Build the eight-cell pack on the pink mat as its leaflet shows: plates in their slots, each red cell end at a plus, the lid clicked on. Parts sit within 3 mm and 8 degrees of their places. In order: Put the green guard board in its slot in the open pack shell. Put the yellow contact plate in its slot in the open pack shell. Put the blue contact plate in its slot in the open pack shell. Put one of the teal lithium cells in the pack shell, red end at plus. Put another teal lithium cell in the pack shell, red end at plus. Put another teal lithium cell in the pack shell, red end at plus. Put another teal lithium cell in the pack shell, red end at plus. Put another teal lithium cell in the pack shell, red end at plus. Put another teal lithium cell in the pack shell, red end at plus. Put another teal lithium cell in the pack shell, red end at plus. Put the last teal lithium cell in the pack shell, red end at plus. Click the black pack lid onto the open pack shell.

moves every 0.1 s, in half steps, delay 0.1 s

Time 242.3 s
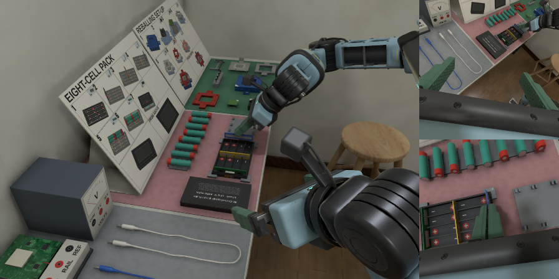C535 R517649467441580513522501597001e590615525 L522592344470559574590491544110e588609272

R500514500
R500516500
R500514500
hold
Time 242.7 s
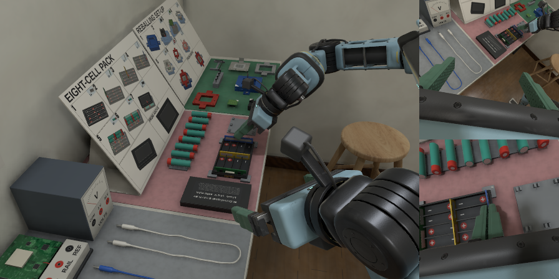C535 R517652467441580513522501598001e591617525 L522592344470559574590491544110e588609272

R500502500
hold
hold
R500500500500500500526
hold
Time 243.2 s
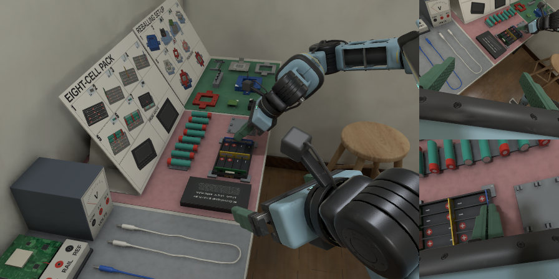C535 R517653467441580513522501598002e591617525 L522592344470559574590491544110e588609272

hold
hold
hold
hold
R500488502
